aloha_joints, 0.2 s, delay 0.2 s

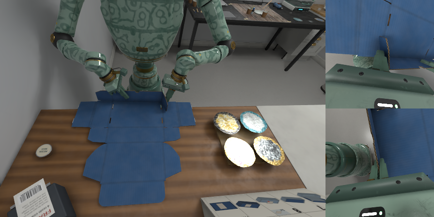R joints 24 30 -47 112 79 -92 -16, 355 -65 846, 2 48 -88, 100 7 5, 3. L joints 23 41 -49 121 66 -93 87, 367 141 851, 22 -28 -94, 2 -96 29, 0. Torso joints 380. Base. Camera 854 72 1395, -61 7 -79, 0 100 8
[0.394, 0.708, -0.850, 2.114, 1.148, -1.620, 1.523, 0.00, 0.418, 0.532, -0.825, 1.949, 1.381, -1.602, -0.275, 0.02, 0.380, 0.000, 0.000, 0.000]

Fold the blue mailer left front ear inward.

[0.444, 0.550, -0.924, 2.076, 1.100, -1.730, 1.637, 0.00, 0.427, 0.526, -0.838, 1.947, 1.372, -1.625, -0.252, 0.00, 0.379, 0.000, 0.000, 0.000]
